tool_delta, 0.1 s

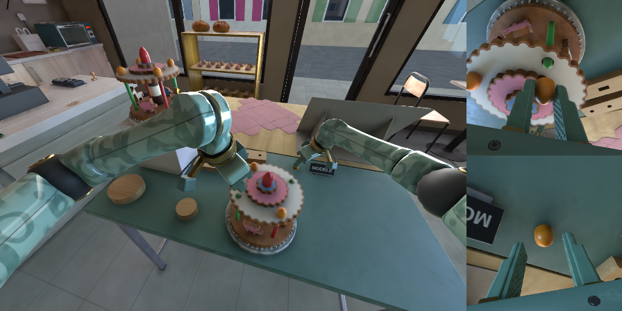R 287 490 512, -17 94 29, -87 0 -50, 41. L 12 319 263, 29 94 18, -54 0 84, 21. Base. Head 0 41. Camera 537, 0 66 75, 100 0 0

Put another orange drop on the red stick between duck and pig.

R500500500500500500500 L503500505500500500498 B500500500
